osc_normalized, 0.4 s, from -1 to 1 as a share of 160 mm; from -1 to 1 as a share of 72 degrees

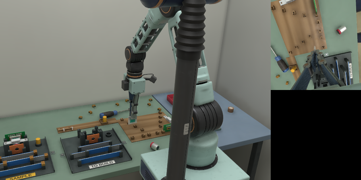R 438 52 107, 0 1 -100, -100 -3 0, 2. Base. Camera -694 529 803, 83 -36 -43, -38 -92 3

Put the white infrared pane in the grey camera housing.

[0.124, 0.676, 0.048, -0.007, -0.001, -0.013, 1.00, 0.000, 0.000, 0.000]
